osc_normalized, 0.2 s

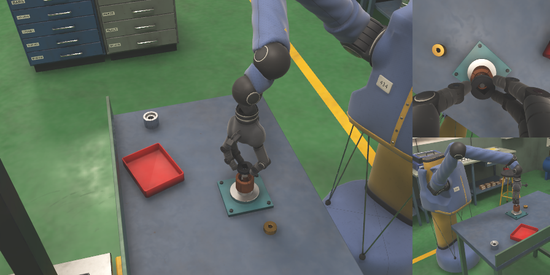R 792 -29 991, 0 0 -100, 27 -96 0, 35, tips 0 -28 176, 15 29 178, -15 29 178. Base. Camera 1359 667 1886, -40 -64 -66, -82 57 -5

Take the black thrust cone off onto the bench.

[-0.001, -0.001, 0.132, 0.000, 0.000, 0.000, 0.73, 0.000, 0.000, 0.000, 0.000, 0.000, 0.000, 0.000, 0.000, 0.000, 0.000, 0.000, 0.000]
